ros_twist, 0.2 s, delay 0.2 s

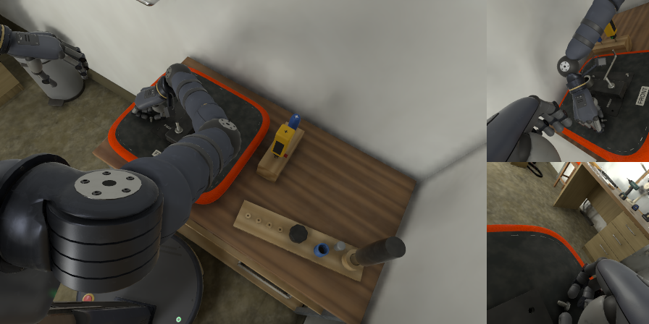R 510 -7 62, -2 5 -100, -20 98 5, 11, tips 18 29 106, 17 65 108, 6 44 74, -10 40 66, -22 39 59. L 440 132 300, 6 -9 -99, -54 84 -10, 61, tips 15 -9 125, 21 -85 126, 4 -85 125, -12 -86 122, -27 -88 109. Base. Camera 22 -361 902, 43 3 -90, 19 -98 6

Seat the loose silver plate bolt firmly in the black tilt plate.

right_twist: {linear: {x: 0.000, y: 0.000, z: 0.000}, angular: {x: 0.00, y: 0.00, z: 0.00}}
right_gripper: {position: 0.003}
right_thumb: {thumb_x: 0.000, thumb_y: 0.000, thumb_z: 0.000}
right_index: {index_x: 0.000, index_y: -0.011, index_z: 0.000}
right_middle: {middle_x: 0.000, middle_y: 0.000, middle_z: 0.000}
right_ring: {ring_x: 0.000, ring_y: 0.000, ring_z: 0.000}
right_little: {little_x: 0.000, little_y: 0.000, little_z: 0.000}
left_twist: {linear: {x: 0.000, y: 0.000, z: 0.000}, angular: {x: 0.00, y: 0.00, z: 0.00}}
left_gripper: {position: 0.061}
left_thumb: {thumb_x: 0.000, thumb_y: 0.000, thumb_z: 0.000}
left_index: {index_x: 0.000, index_y: 0.000, index_z: 0.000}
left_middle: {middle_x: 0.000, middle_y: 0.000, middle_z: 0.000}
left_ring: {ring_x: 0.000, ring_y: 0.000, ring_z: 0.000}
left_little: {little_x: 0.000, little_y: 0.000, little_z: 0.000}
cmd_vel: {linear: {x: 0.000, y: 0.000}, angular: {z: 0.00}}
